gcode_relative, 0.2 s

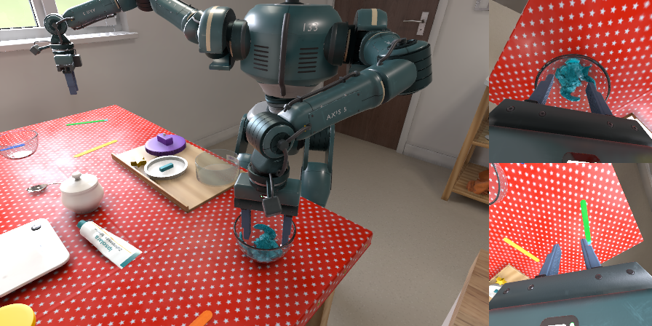R 121 -736 897, 1 -1 -100, -82 -58 -1, 38. L 558 40 793, 0 1 -100, 1 -100 -1, 62. Base. Camera 983 105 1196, -84 -21 -50, -25 97 0

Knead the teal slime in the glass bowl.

T2 G91 G1 X-0.3 Y0.3 Z-8.9 A0.0 B0.1 C-0.6 S74.4
